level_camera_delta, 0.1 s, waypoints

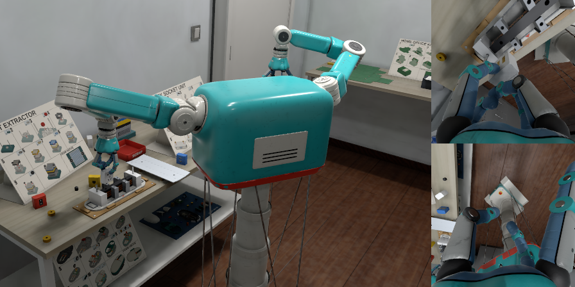R 280 553 1819, 0 100 0, 41 0 -91, 19, tips 0 -16 123, 93 0 111, 0 16 123, -96 0 108. L -355 768 1428, -4 100 -7, 52 8 85, 0, tips 0 -18 98, 16 0 124, 0 -19 87, -17 0 124. Base. Camera 912, 2 41 91, 100 -4 0

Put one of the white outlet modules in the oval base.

R501500500501499500499t500500500i503500497m500500500r500500500 L502524500499507499500t500496491i492500497m500500504r506500498 B499500501
